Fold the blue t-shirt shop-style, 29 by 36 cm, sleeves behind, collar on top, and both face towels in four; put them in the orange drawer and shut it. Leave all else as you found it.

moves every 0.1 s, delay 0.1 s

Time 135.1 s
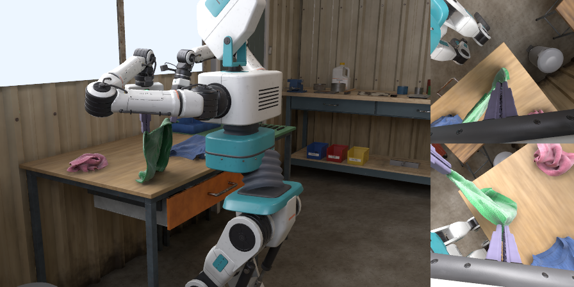C513 R457575677479597486472508596005e524499739 L436576629496599514409503458002e418538553

R510479489504502499500 L499479490502508502500e507488487
R509479489504501499500 L499479490502508502500e508486486
R510479490504501499500 L499479491501508502500e506490488
R510481491504502500500e506485485 L499481492501508502500
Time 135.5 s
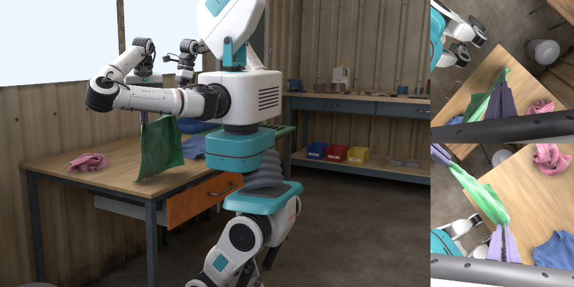C513 R461566672480598492474503597005e524492733 L435567625495598518405501470002e421534547

R506488494e505489490 L500489494
hold
R500501501500500499500
L499500500500501500500
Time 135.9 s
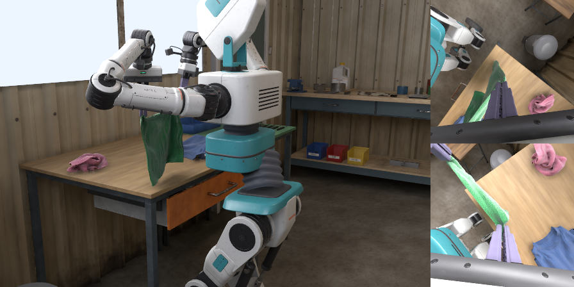C513 R463562670480598495475500597005e526489730 L435563623495598519403500475002e422533546

R500500501 L500500500
hold
hold
hold
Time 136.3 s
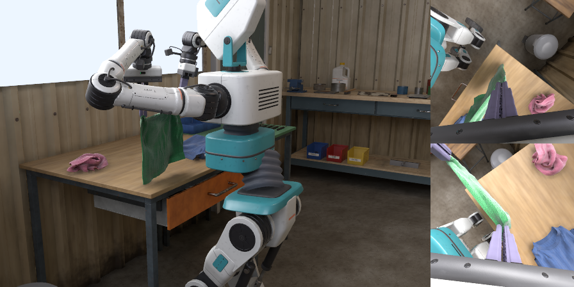C513 R463562670480598494475501597005e526489730 L435563623495598520403500476002e422533546

hold
hold
hold
hold
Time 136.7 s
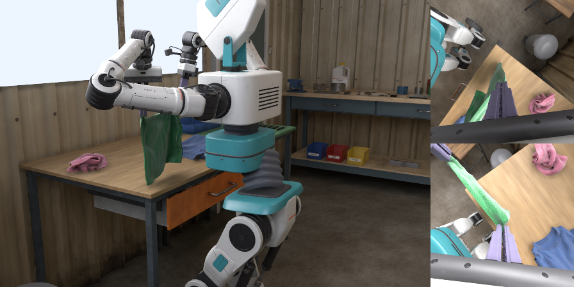C513 R463562670480598494475501597005e526490731 L435563623495598520403500476002e422533546

hold
hold
hold
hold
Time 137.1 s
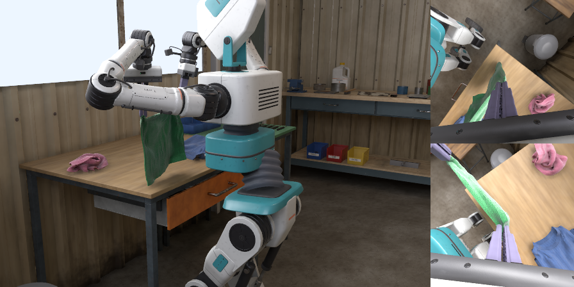C513 R463562670480598494475501597005e526490731 L435563623495598520403500476002e422533546

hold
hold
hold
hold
